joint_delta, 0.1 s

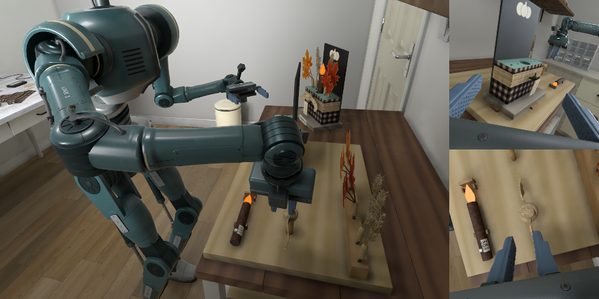R joints 71 47 -71 66 -84 83 -70, 561 -298 135, 1 36 -93, 100 -7 -1, 24. L joints -18 19 23 112 110 -68 101, 388 243 164, 58 -82 1, -82 -58 -1, 110. Torso joints 449. Base. Camera 594 -761 545, -27 82 -50, 96 27 -7

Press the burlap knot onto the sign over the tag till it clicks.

R512481499450496515442500 B500500500
